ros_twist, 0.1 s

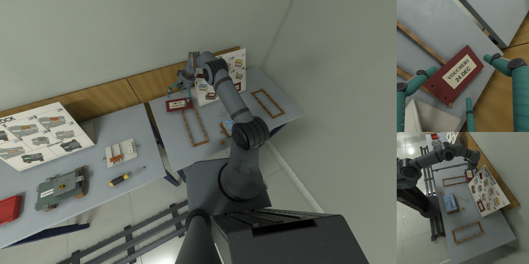R 674 221 88, -5 42 -91, -13 90 42, 128. Base. Camera 5 162 807, 47 -6 -88, -13 -99 0

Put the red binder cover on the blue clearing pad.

twist: {linear: {x: 0.008, y: 0.008, z: -0.008}, angular: {x: 0.04, y: 0.05, z: -0.09}}
gripper: {position: 0.128}
cmd_vel: {linear: {x: 0.000, y: 0.000}, angular: {z: 0.00}}
